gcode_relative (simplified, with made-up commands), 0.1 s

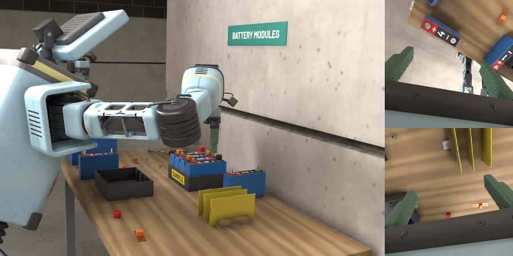R 424 -400 217, -1 0 -100, -30 -95 0, 110. L 426 384 321, 0 0 -100, 0 -100 0, 110. Base. Camera -476 -1334 495, 66 73 -17, 74 -67 3

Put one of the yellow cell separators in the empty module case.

T1 G91 G1 X0.0 Y0.0 Z-9.0 A0.0 B0.0 C0.3 S110.0
